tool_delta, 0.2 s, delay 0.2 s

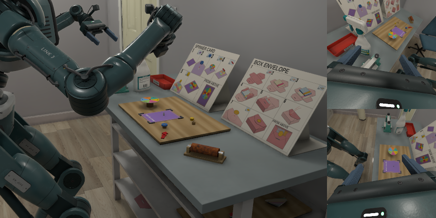R -54 194 1056, -32 59 74, 79 -26 55, 110. L -260 215 1550, 71 54 -46, -57 3 -82, 110. Base. Camera 456, 0 33 94, 100 -1 0

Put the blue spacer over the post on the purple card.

R500500499500500500500 L501501500 B527529515
